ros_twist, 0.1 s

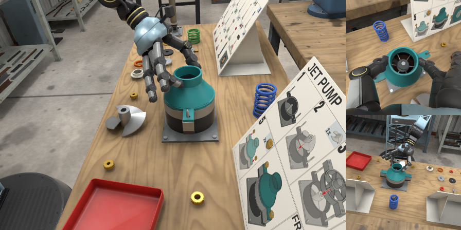R 840 -65 166, 57 -43 -70, -61 -80 0, 71, tips 0 -48 176, 30 121 160, 0 46 178, -30 121 160. Base. Camera 775 -712 536, 2 78 -62, 99 -10 -9

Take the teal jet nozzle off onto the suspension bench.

twist: {linear: {x: 0.000, y: 0.000, z: 0.000}, angular: {x: 0.00, y: 0.00, z: 0.00}}
gripper: {position: 0.055}
thumb: {thumb_x: 0.000, thumb_y: 0.000, thumb_z: 0.000}
index: {index_x: 0.000, index_y: -0.037, index_z: 0.022}
middle: {middle_x: 0.000, middle_y: 0.000, middle_z: 0.000}
ring: {ring_x: 0.000, ring_y: -0.045, ring_z: 0.029}
cmd_vel: {linear: {x: 0.000, y: 0.000}, angular: {z: 0.00}}
